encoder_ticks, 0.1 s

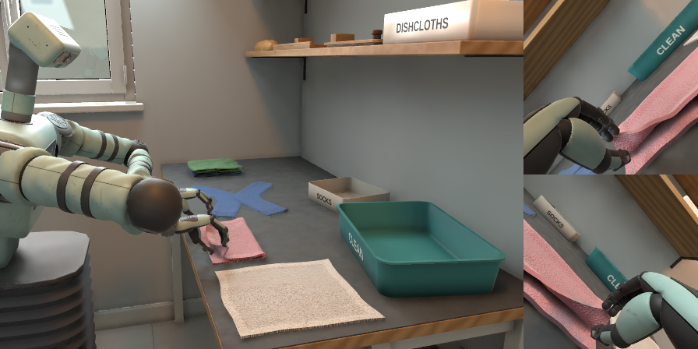R joints 86 54 -95 134 38 -116 150, 507 -111 841, 53 0 -85, 85 -1 53, 22, tips 12 22 105, 17 57 105, 4 57 105. L joints 67 54 -75 134 30 -113 132, 507 116 841, 53 0 -85, -85 0 -53, 22, tips 13 -22 105, 18 -57 105, 4 -57 106. Torso joints 159. Base. Camera 346 -1153 1272, 25 94 -24, 97 -25 0
3025,2664,966,3569,2485,727,3756,22,12,22,105,17,57,105,4,57,105,2808,2661,1192,3573,2390,761,3546,22,13,-22,105,18,-57,105,4,-57,106,159,0,0,2048

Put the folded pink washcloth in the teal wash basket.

3037,2677,998,3610,2555,694,3753,22,12,21,104,17,57,105,4,57,105,2814,2666,1232,3614,2473,710,3544,22,13,-23,105,18,-57,105,4,-58,105,160,0,0,2048
